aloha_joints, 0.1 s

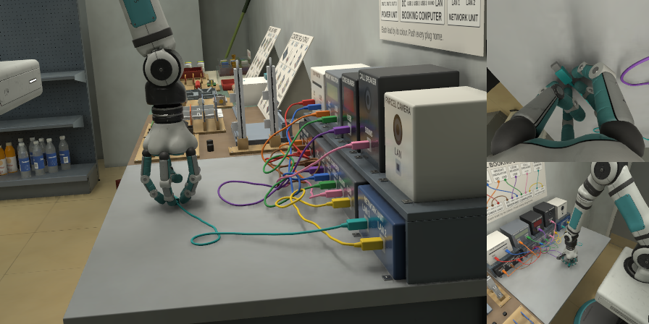R joints 2 38 127 1 16 63, 451 -10 21, -1 1 -100, 40 -92 -1, 30, tips 0 28 100, 23 -8 146, 12 16 147, -12 16 147, -23 -8 147. Torso joints 710. Base. Camera 557 -1286 379, 3 97 -23, 100 -4 -7
[0.031, 0.660, 2.214, 0.022, 0.277, 1.105, 0.19, 0.000, 0.028, 0.100, 0.023, -0.008, 0.146, 0.012, 0.016, 0.147, -0.012, 0.016, 0.147, -0.023, -0.008, 0.147, 0.710, 0.000, 0.000, 0.000]

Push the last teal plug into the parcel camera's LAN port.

[0.030, 0.675, 2.212, 0.028, 0.257, 1.100, 0.19, 0.000, 0.028, 0.100, 0.023, -0.008, 0.146, 0.012, 0.016, 0.147, -0.013, 0.017, 0.147, -0.023, -0.008, 0.147, 0.710, 0.000, 0.000, 0.000]
